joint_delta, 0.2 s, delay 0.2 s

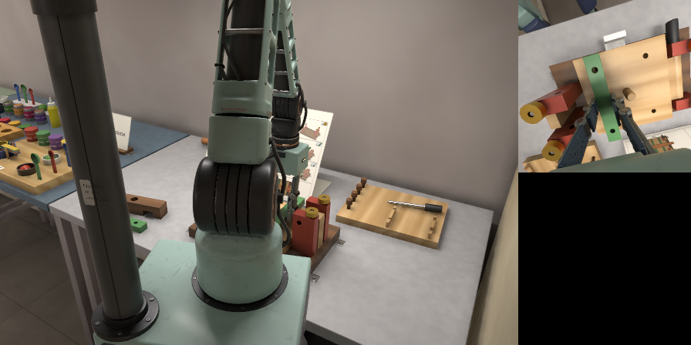R joints -5 25 -7 127 6 28 12, 411 -13 946, 1 0 -100, 34 94 0, 28. Torso joints 432. Base. Camera -458 -131 1500, 87 18 -45, 20 -98 0

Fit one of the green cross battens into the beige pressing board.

R511516508498508486489472
